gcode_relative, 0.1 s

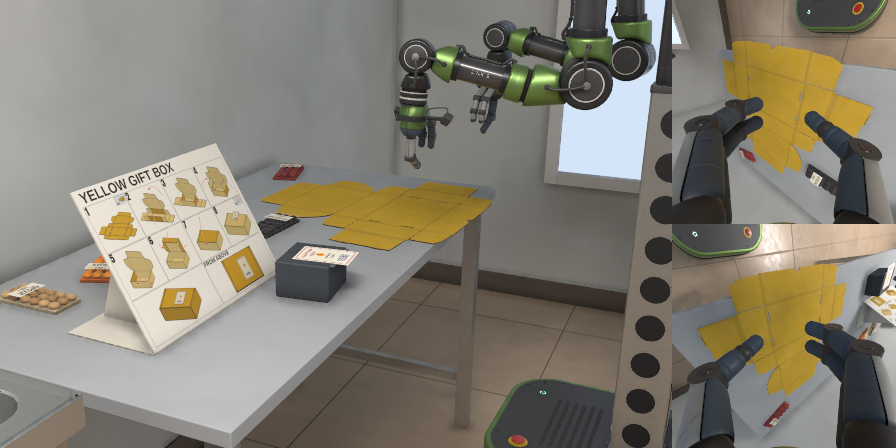R 385 -180 213, 10 57 -81, 5 81 58, 45, tips 0 -32 146, 12 31 147, -12 31 147. L 400 226 214, 5 -58 -81, 2 82 -58, 45, tips 0 32 145, 12 -31 147, -12 -31 147. Base. Camera -236 1911 632, 43 -85 -31, -89 -45 0

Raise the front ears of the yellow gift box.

T1 G91 G1 X0.2 Y-0.3 Z-11.0 A0.0 B0.0 C0.0 S45.9
T2 G91 G1 X0.2 Y-0.3 Z-11.2 A0.0 B0.0 C0.0 S45.7
